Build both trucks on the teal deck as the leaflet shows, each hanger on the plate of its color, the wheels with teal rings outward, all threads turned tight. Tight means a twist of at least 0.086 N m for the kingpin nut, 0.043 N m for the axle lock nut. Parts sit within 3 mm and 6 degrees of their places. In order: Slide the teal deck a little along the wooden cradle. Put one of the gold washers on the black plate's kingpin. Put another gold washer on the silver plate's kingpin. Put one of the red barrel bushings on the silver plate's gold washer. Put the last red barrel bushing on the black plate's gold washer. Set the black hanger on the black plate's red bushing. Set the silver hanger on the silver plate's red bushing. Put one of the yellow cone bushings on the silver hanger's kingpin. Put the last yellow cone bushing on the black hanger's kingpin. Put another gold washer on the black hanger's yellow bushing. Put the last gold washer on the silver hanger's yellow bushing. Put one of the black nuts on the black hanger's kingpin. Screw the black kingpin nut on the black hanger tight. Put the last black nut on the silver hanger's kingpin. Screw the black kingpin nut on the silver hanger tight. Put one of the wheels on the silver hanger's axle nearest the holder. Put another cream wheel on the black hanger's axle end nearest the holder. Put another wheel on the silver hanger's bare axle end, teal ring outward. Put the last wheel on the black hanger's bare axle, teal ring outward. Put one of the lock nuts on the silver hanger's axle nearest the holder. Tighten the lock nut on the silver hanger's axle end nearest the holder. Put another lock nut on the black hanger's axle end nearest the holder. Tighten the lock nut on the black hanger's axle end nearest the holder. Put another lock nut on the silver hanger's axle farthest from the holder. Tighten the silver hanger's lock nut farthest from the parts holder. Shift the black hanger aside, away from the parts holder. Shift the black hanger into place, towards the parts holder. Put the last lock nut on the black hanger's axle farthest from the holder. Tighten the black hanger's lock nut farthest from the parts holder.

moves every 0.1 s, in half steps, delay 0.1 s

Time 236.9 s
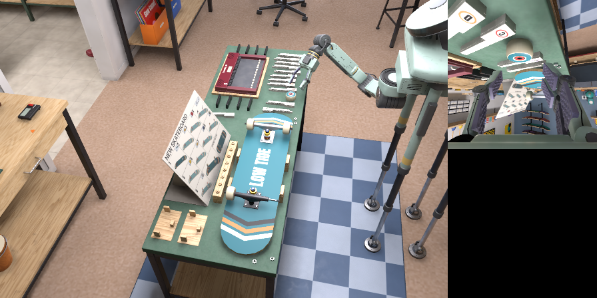C546 R573822661445561443571500430064e672843674

R486512490
R473526479502500499500
R468540475
R474546481502502499500
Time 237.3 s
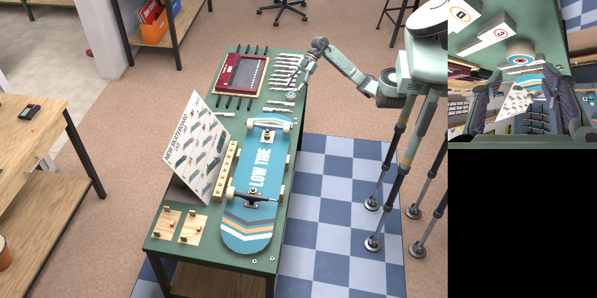C546 R570825659445562444571500430064e671844674

R484546489
R493538497
R500522500
R500510500
